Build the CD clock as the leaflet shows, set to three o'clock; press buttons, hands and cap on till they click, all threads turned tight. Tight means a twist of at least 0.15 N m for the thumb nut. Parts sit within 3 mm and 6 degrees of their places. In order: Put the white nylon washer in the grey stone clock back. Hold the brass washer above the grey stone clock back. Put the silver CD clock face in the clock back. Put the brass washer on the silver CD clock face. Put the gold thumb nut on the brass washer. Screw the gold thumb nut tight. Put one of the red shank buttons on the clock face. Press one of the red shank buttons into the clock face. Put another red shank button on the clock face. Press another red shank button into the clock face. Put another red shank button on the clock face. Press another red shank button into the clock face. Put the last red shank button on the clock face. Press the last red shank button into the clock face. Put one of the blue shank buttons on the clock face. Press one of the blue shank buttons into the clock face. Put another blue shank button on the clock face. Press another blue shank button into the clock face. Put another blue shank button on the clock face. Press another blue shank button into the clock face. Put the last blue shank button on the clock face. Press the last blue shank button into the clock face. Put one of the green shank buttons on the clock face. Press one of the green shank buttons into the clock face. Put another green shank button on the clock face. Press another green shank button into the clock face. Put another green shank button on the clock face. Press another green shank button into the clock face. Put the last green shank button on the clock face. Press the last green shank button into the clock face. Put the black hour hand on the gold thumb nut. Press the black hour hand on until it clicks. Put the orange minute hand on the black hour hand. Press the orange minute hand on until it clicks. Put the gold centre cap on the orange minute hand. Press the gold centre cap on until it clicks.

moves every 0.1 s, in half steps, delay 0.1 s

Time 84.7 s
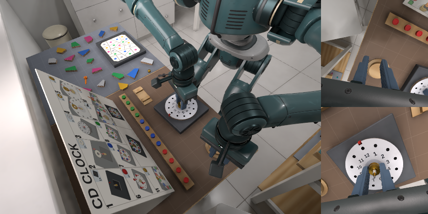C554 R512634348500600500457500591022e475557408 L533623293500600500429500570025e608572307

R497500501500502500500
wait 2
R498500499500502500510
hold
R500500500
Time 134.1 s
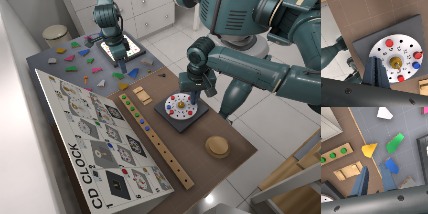C554 R456622386500600500458500591025e450553459 L525633351500600500400500492004e587575309

L500520500
L500528500
L500536500
L500536500
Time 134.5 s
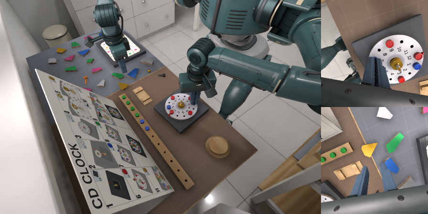C554 R456622386500600500458500591025e450553459 L525634351499600499400499492004e587575309

hold
hold
hold
L500494500
L496456498501502498522
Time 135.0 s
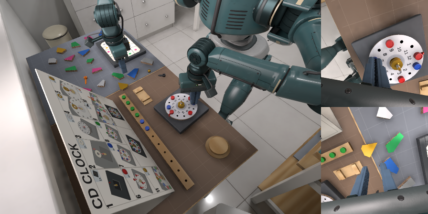C554 R456622386500600500458500591025e450553459 L525634351500600500400500492004e587575309

L476432489500514500500
L453438477500528500500
L426466460500542500500
L407486449500554500500e443492518
